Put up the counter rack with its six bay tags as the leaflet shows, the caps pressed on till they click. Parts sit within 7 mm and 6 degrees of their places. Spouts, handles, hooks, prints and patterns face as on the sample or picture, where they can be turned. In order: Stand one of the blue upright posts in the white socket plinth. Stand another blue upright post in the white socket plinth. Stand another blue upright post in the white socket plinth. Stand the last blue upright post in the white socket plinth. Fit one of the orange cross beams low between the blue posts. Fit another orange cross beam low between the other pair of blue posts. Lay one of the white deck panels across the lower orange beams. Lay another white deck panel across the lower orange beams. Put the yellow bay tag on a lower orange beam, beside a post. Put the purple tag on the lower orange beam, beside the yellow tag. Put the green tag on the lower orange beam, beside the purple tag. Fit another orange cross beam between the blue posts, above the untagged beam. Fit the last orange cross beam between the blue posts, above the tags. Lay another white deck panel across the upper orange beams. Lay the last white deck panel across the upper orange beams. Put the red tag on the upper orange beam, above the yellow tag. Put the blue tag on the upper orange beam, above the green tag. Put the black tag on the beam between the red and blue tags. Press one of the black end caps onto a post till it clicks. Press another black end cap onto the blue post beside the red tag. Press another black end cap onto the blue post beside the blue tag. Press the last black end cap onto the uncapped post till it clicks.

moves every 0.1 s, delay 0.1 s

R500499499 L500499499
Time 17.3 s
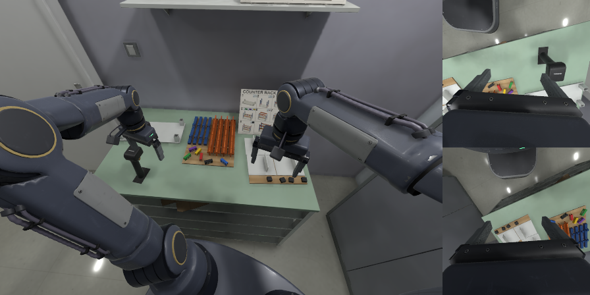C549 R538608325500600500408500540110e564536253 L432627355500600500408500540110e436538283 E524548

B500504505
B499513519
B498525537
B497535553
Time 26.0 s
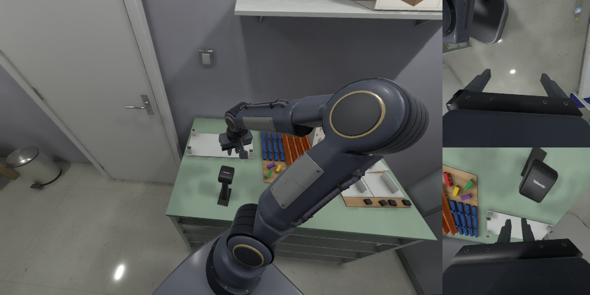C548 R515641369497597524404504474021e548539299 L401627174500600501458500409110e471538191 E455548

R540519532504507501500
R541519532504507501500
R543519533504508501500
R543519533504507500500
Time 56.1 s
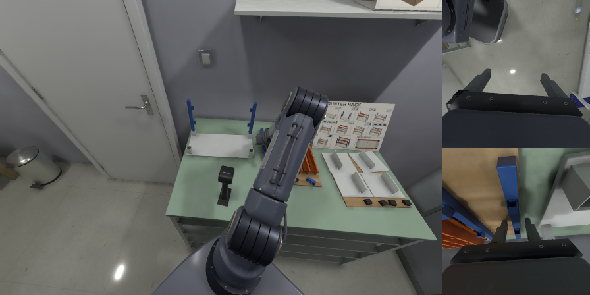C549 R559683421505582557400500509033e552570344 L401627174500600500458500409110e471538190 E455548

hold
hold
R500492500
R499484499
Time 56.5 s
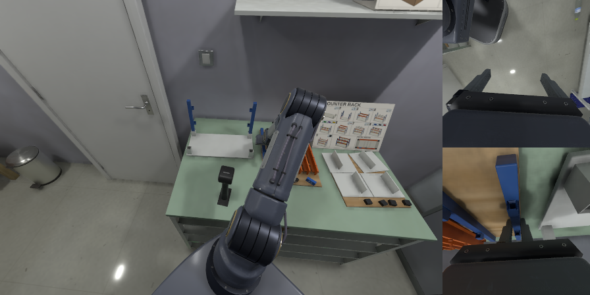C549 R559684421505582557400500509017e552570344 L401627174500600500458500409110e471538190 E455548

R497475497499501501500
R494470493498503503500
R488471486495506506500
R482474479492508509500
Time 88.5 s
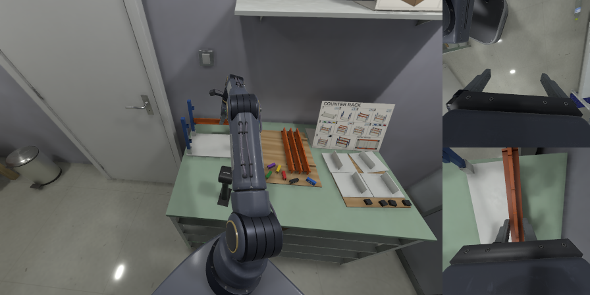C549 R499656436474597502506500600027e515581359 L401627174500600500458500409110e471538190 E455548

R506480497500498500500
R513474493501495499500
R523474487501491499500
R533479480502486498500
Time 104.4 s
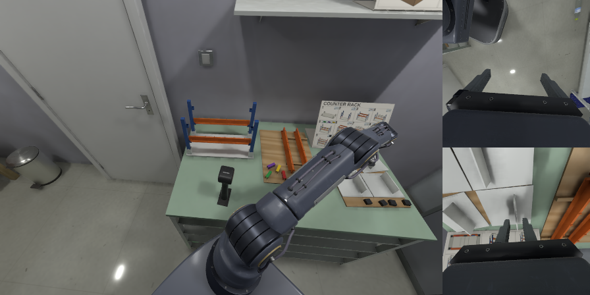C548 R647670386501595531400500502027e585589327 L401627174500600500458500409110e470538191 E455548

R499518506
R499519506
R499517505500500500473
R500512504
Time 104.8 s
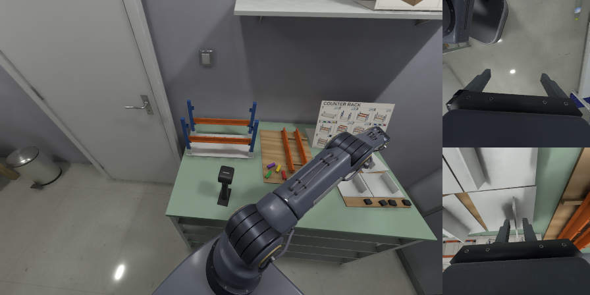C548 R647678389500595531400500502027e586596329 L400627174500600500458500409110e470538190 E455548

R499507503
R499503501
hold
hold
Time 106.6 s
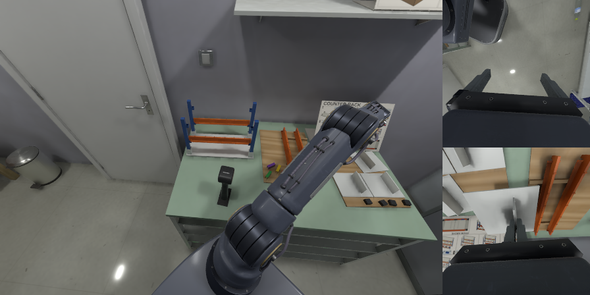C548 R628647393501595531400500503003e570567327 L400627174500600500458500409110e470538190 E455548

R460460508
R459459508500500500500
R459459508
R458460509
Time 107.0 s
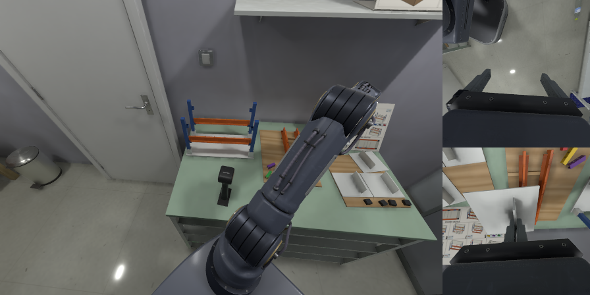C548 R611631397501595531400500503003e559555323 L401627174500600500458500409110e470538190 E455548

R457463509
R456468508
R454471509
R453477510500501500500
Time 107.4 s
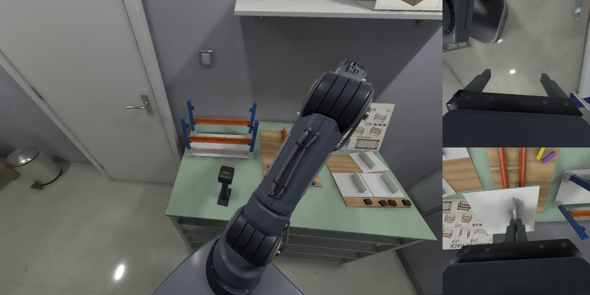C548 R593617401501595531400500503003e549547319 L401627174500600500458500409110e470538191 E455548

R451482510
R449487510
R447491511
R445495511
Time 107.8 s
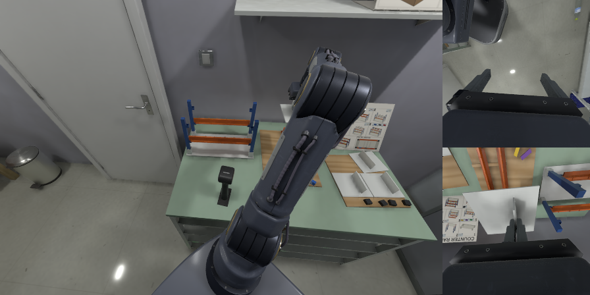C548 R571612405502595531400500504003e544543315 L401627174500600500458500409110e471538191 E455548

R445497511
R444499511
R443499512
R443499512
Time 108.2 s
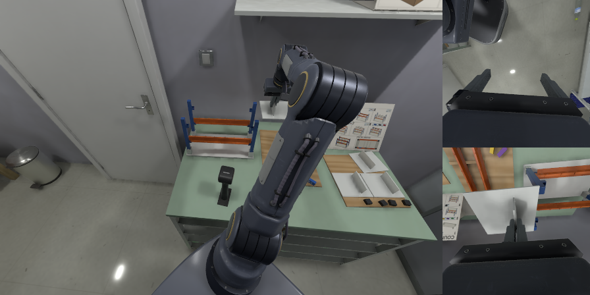C548 R548611410502595531400500504003e541542315 L401627174500600500458500409110e471538191 E455548

R445499511501501500500e498505511
R443499511e497506515
R445500511
R447503511
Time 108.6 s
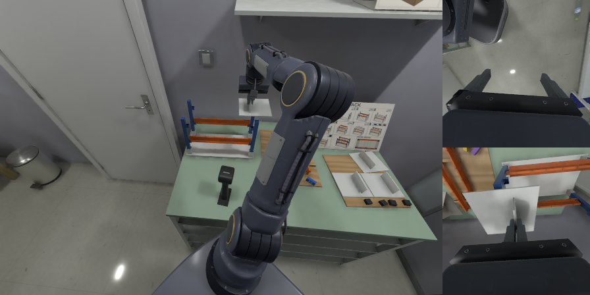C548 R525611415502595531400500505003e539545321 L401627174500600500458500409110e471538190 E455548

R452509510
R463520507
R475528505
R485530502
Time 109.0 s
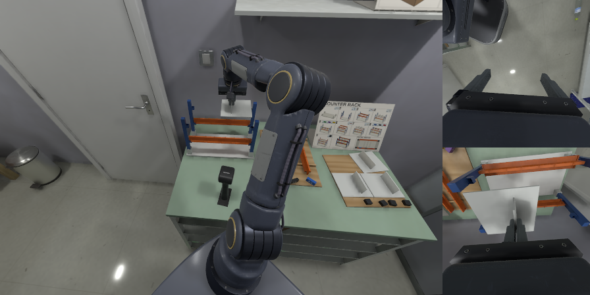C549 R508619419502595532400500505003e535548329 L401627174500600500458500409110e471538190 E455548

R493525500500501500500
R498514499
hold
hold
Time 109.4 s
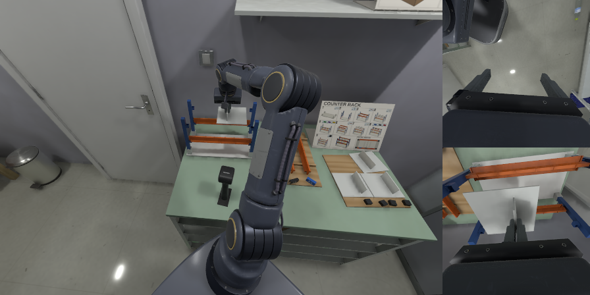C549 R506626419502595531400500506003e534550331 L401627174500600500458500409110e471538190 E455548

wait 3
R500504499
R501511499
R502520500
R504526500
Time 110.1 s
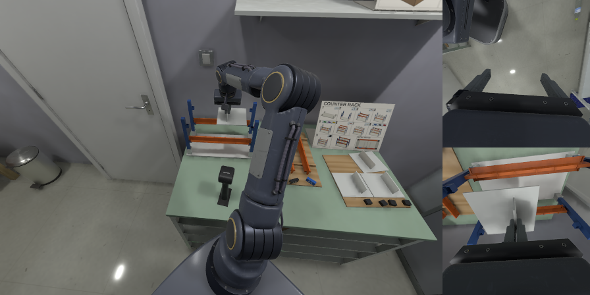C549 R507631419502595531400500506003e534551332 L401627174500600500458500409110e471538190 E455548

R506528499
R508526498499500500500
R508522498
R506520498
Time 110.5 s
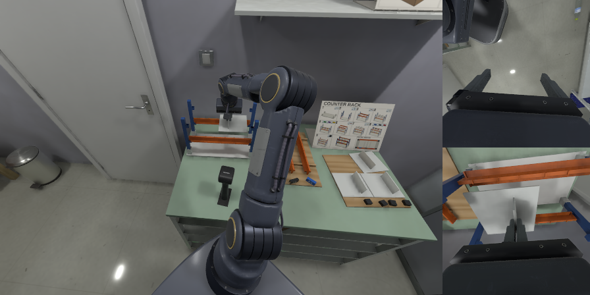C549 R509641419502595531400500506003e535553335 L401627174500600500458500409110e471538190 E455548

R503518499
R502515499
R501514499
R500513499
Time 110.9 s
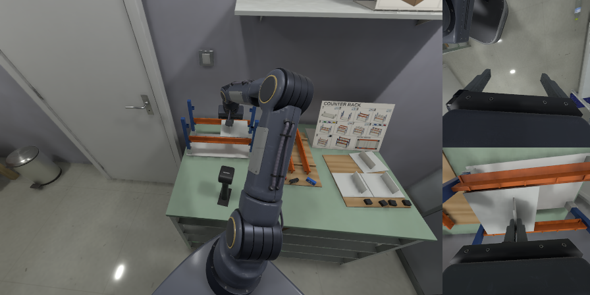C549 R511649419502595530400500506003e534555338 L401627174500600500458500409110e471538190 E455548

R500510499
R500505500
R500502499
hold
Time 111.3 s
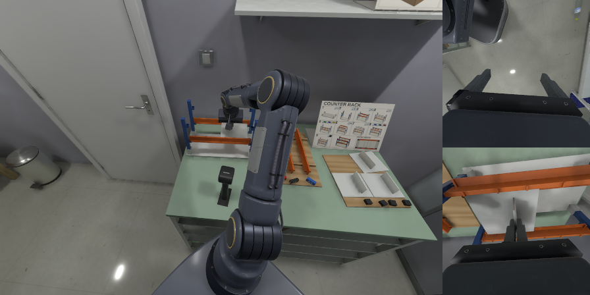C548 R510653419502595531400500506003e534556339 L401627174500600500458500409110e471538190 E455548

hold
hold
hold
R500502499500500500522
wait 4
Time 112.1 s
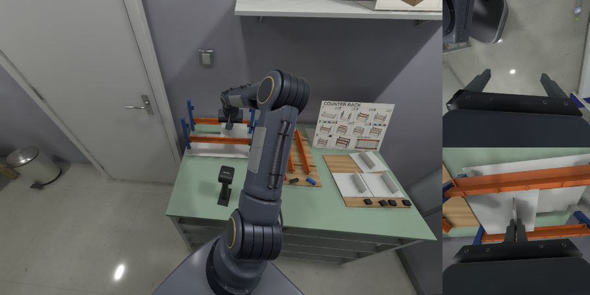C548 R510653419502595531400500506008e534556339 L401627174500600500458500409110e471538191 E455548

R501499500
hold
hold
R500496499
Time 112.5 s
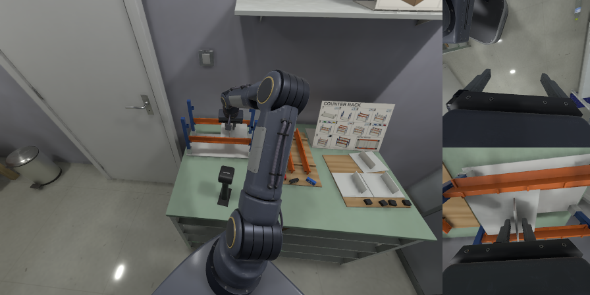C549 R511653419502595531400500506025e534556339 L401627174500600500458500409110e471538190 E455548

R500491498
R500483495
R500474492
R502472483
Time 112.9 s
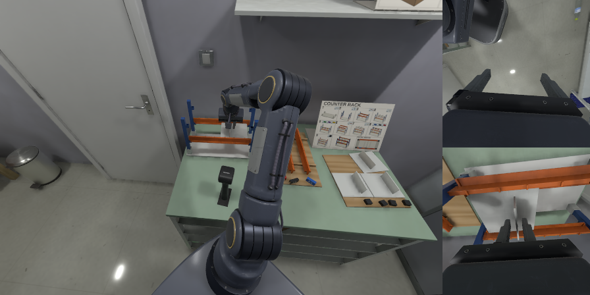C549 R511647418502595531400500506025e535553336 L401627174500600500458500409110e471538190 E455548

R504475470
R509481460499500500503
R514486455498499500500
R521490456
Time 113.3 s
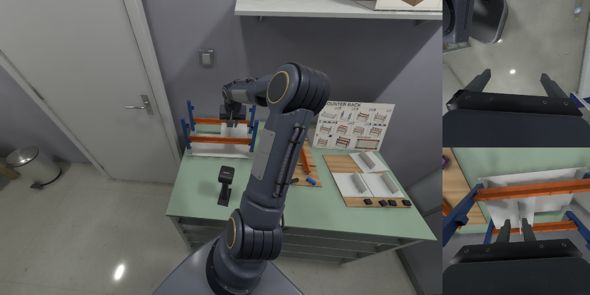C548 R514639403502595530400500506025e538544321 L401627174500600500458500409110e471538190 E455548

R525494461498500500500
R532498466498500500500
R537502472498500500500
R543505477498500500500
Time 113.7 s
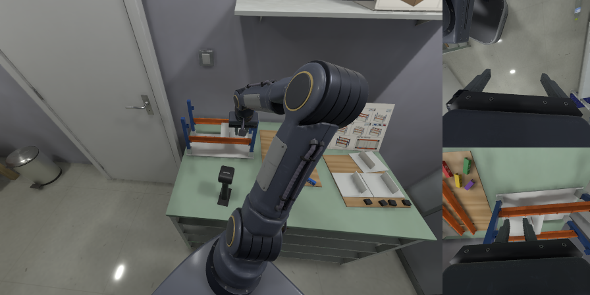C548 R525637390502596528400500505028e540539308 L401627174500600500458500409110e471538191 E455548

R548507482498499500500
R552509485
R551510487499500500500
R553511486498500500500
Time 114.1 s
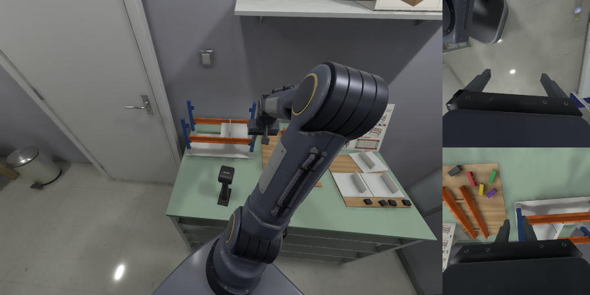C548 R545641382501596526400500505028e540538304 L401627174500600500458500409110e471538191 E455548

R554511487
R554510487498499500500
R554510486
R553510486
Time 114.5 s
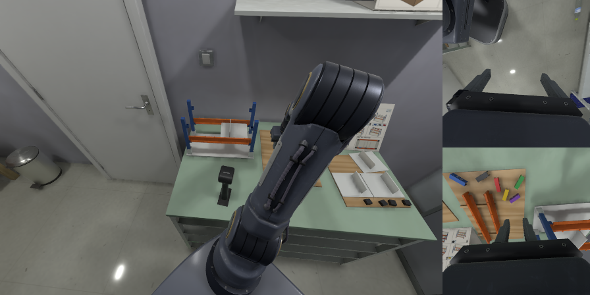C548 R568645377501597524400500504028e541540309 L401627174500600500458500409110e471538191 E455548

R552510487499499499500
R552510487498499499500e518512515
R553511486
R552510486499500500500
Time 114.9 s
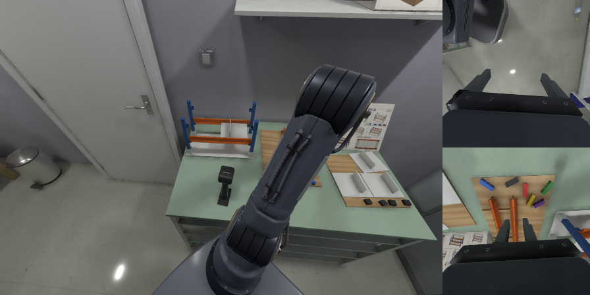C548 R590650371501598522400500503028e548545315 L401627174500600500458500409110e470538190 E455548

R552510487
R553510487498499500500
R553510486
R553510486
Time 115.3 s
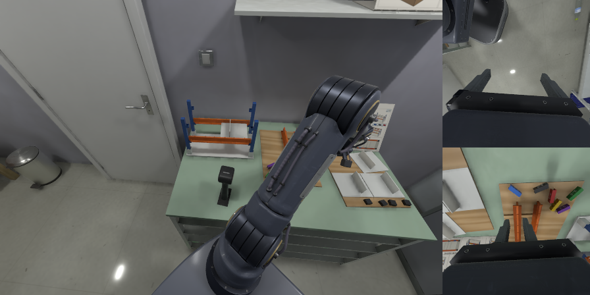C548 R612654366500598520400500502028e559554321 L401627174500600501458500409110e470538191 E455548

R552510486499500499500
R551510487498500499500
R553510487
R553510487499500500500
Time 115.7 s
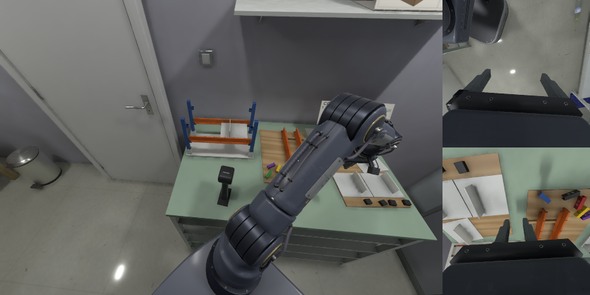C548 R635659360500598517400500502028e573566324 L401627174500600501458500409110e470538191 E455548

R552510486499499500500
R545511488
R535513492499500499500
R521513497
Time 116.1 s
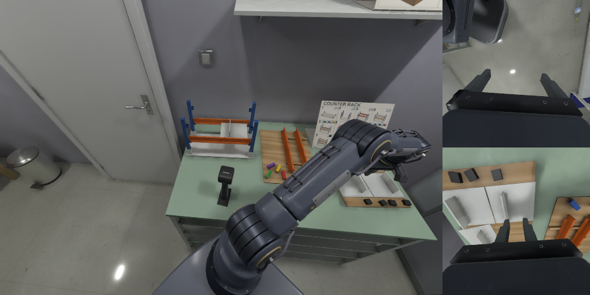C548 R655664355499599516400499501028e586584322 L400627174500600501458500409110e470538191 E455548

R508512500
R501507500
R499503500
hold
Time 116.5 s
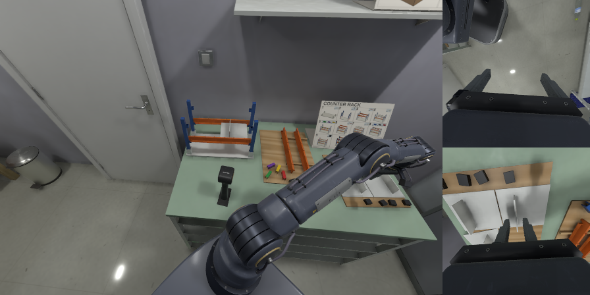C548 R659669355500599515400500501028e588588322 L400627174500600500458500409110e470538191 E455548

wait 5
R499498500
hold
hold
hold
R498503500
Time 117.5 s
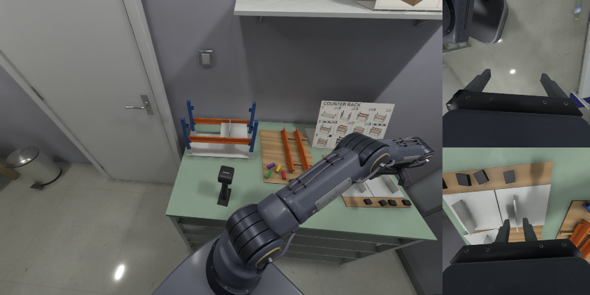C548 R659669355500599515400500502028e588588322 L401627174500600500458500409110e470538191 E455548

R498508501
R499515502
R499518503
R499519503
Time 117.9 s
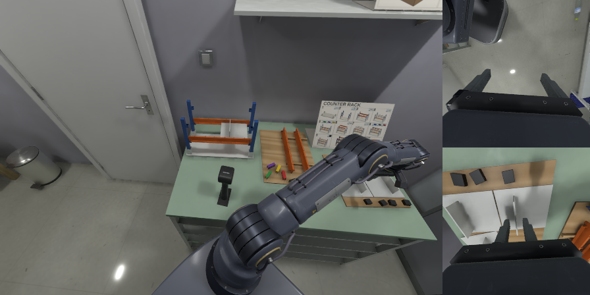C548 R658675356500599515400500501028e588591322 L400627174500600500458500409110e470538191 E455548

R499517503500500500472
R499513502
R499508501
hold
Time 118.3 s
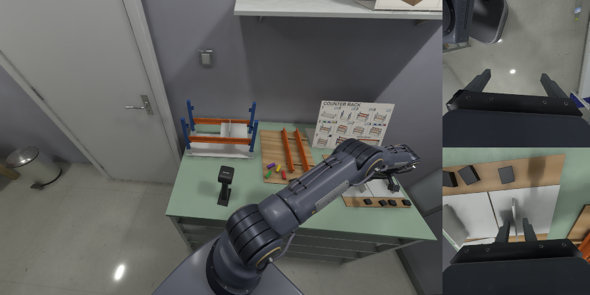C548 R658681357500599515400500502019e589595323 L400627174500600500458500409110e470538191 E455548

hold
hold
R499494500
R499487500
